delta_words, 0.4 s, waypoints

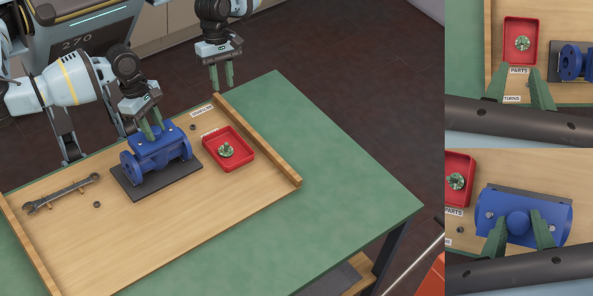R -107 1172 1067, 35 91 -22, -51 -1 -86, 33. L 63 1126 1203, 17 92 -35, -91 1 -42, 30. Base. Camera 1341, 4 75 66, 100 -5 0

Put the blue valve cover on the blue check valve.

R down 5 away 1 tipaway 0 close 33 L right 0 tipaway 0 B500500500
